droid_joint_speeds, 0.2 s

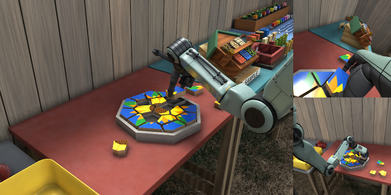R joints 13 18 93 -32 -89 76, 638 -236 88, 25 1 -97, -1 -100 -1, 46, tips 19 11 149, 19 99 150, 8 54 75, -13 51 67. Torso joints 727. Base. Camera 96 667 606, 54 -70 -47, -79 -61 0

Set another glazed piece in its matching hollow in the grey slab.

[-0.02, 0.00, -0.11, -0.01, 0.08, 0.07, 0.73, 0.000, 0.000, 0.000, 0.000, 0.000, 0.000, 0.000, 0.000, 0.000, 0.000, 0.000, 0.000, 0.000, 0.000, 0.000, 0.00]
